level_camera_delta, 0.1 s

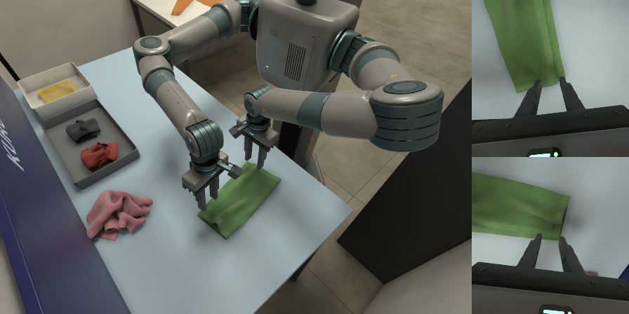R -81 693 381, -4 100 -5, -62 -7 -79, 40. L 65 706 541, 0 100 0, -72 0 69, 43. Base. Camera 765, 0 79 62, 100 0 0

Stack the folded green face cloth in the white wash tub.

R498482511500500500500 L503483498500508500500 B500500500
